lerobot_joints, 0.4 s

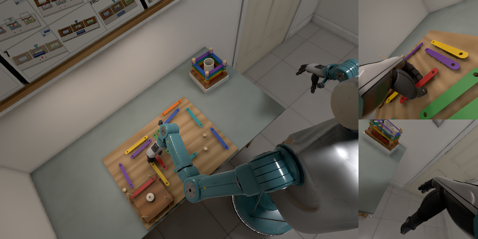R joints 13 17 -8 136 11 -104 18, 414 -228 169, 0 0 -100, 100 0 0, 96, tips 15 -12 123, 21 106 124, 4 106 125. L joints 13 42 -2 83 3 -100 102, 365 588 26, -2 4 -100, 33 -94 -4, 24, tips 15 -28 124, 21 -67 126, 4 -66 125. Torso joints 339. Base. Camera -4 452 1070, 45 -4 -89, -31 -94 -12
{"right_j1.pos": 12.9, "right_j2.pos": 16.8, "right_j3.pos": -8.1, "right_j4.pos": 136.1, "right_j5.pos": 10.5, "right_j6.pos": -103.5, "right_j7.pos": 18.1, "right_grip.pos": 100, "right_thumb_x.pos": 15.0, "right_thumb_y.pos": -11.9, "right_thumb_z.pos": 123.1, "right_index_x.pos": 21.2, "right_index_y.pos": 105.6, "right_index_z.pos": 124.3, "right_middle_x.pos": 4.1, "right_middle_y.pos": 106.2, "right_middle_z.pos": 125.3, "left_j1.pos": 12.6, "left_j2.pos": 41.7, "left_j3.pos": -1.9, "left_j4.pos": 82.6, "left_j5.pos": 3.3, "left_j6.pos": -100.0, "left_j7.pos": 102.1, "left_grip.pos": 25, "left_thumb_x.pos": 14.8, "left_thumb_y.pos": -27.6, "left_thumb_z.pos": 124.4, "left_index_x.pos": 20.7, "left_index_y.pos": -66.5, "left_index_z.pos": 125.5, "left_middle_x.pos": 3.9, "left_middle_y.pos": -66.4, "left_middle_z.pos": 125.3, "t1.pos": 339.5, "forward.pos": 0.0, "left.pos": 0.0, "turn_left.pos": 0.0}

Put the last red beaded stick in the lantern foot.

{"right_j1.pos": 12.9, "right_j2.pos": 16.8, "right_j3.pos": -8.1, "right_j4.pos": 136.1, "right_j5.pos": 10.5, "right_j6.pos": -103.5, "right_j7.pos": 18.1, "right_grip.pos": 100, "right_thumb_x.pos": 15.0, "right_thumb_y.pos": -11.9, "right_thumb_z.pos": 123.1, "right_index_x.pos": 21.2, "right_index_y.pos": 105.6, "right_index_z.pos": 124.3, "right_middle_x.pos": 4.0, "right_middle_y.pos": 106.1, "right_middle_z.pos": 125.3, "left_j1.pos": 12.5, "left_j2.pos": 41.8, "left_j3.pos": -1.7, "left_j4.pos": 82.4, "left_j5.pos": 3.4, "left_j6.pos": -99.7, "left_j7.pos": 102.0, "left_grip.pos": 12, "left_thumb_x.pos": 14.8, "left_thumb_y.pos": -34.0, "left_thumb_z.pos": 124.4, "left_index_x.pos": 20.7, "left_index_y.pos": -60.5, "left_index_z.pos": 125.5, "left_middle_x.pos": 3.9, "left_middle_y.pos": -59.8, "left_middle_z.pos": 125.3, "t1.pos": 339.5, "forward.pos": 0.0, "left.pos": 0.0, "turn_left.pos": 0.0}
